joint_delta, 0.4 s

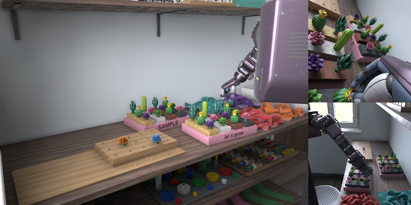R joints 47 111 -110 79 14 35 68, 179 -599 905, 0 0 -100, 100 8 0, 4, tips 13 30 104, 20 47 105, 5 45 104, -8 33 55, -18 33 50. Torso joints 713. Base. Camera 198 674 1227, 26 -93 -26, -96 -27 -2

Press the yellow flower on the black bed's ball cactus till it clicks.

R507487486486507503494496t501508497i499495498m500496499r500500496l501500497 B500500500
